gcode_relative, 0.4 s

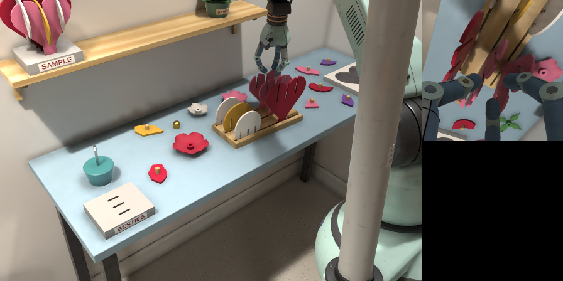R 531 -255 957, 0 -1 -100, 100 -7 0, 30, tips 0 -23 147, 20 12 146, -20 11 146. Base. Camera -262 655 1545, 62 -52 -59, -64 -77 1

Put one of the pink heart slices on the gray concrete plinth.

G91 G1 X-2.8 Y-0.1 Z-46.5 A0.0 B0.0 C-0.5 S30.3
